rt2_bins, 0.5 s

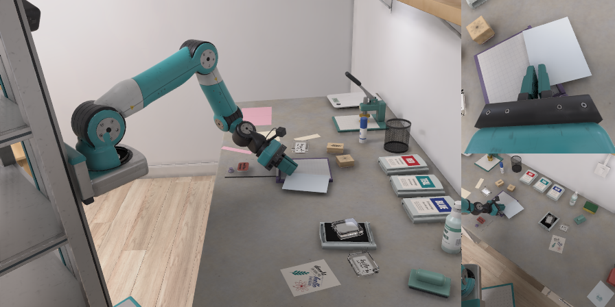R 730 -307 36, 33 -76 -56, -92 -40 0, 6. Camera -146 -1087 686, 56 70 -45, 74 -66 -9

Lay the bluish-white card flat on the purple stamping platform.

0 151 154 124 129 128 149 233
